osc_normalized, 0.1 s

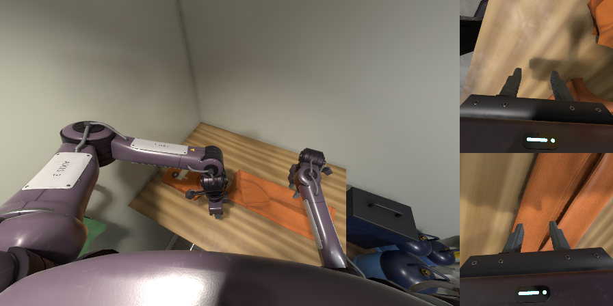R 442 -253 509, -13 -1 -99, -98 -15 13, 43. L 329 74 513, -11 -2 -99, 98 15 -12, 50. Base. Head 5 52. Camera 131 6 1155, 61 5 -79, 9 -100 0

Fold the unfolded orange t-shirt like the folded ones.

[0.056, 0.038, 0.012, 0.009, -0.010, 0.056, 0.21, 0.022, -0.011, 0.008, -0.004, -0.011, 0.062, 0.14, 0.000, 0.000, 0.000, 0.000, 0.000]
